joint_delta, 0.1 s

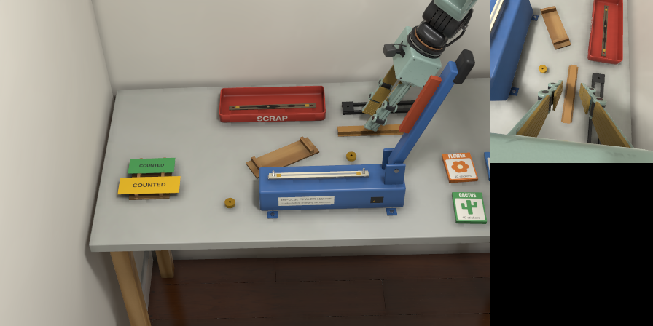R joints 80 52 101 51 34 55, 321 -781 61, 44 0 -90, 0 -100 0, 46. Torso joints 165. Base. Camera 553 740 1486, 5 -69 -72, -100 -1 -5

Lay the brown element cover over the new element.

R500509499511495487500 B500500500
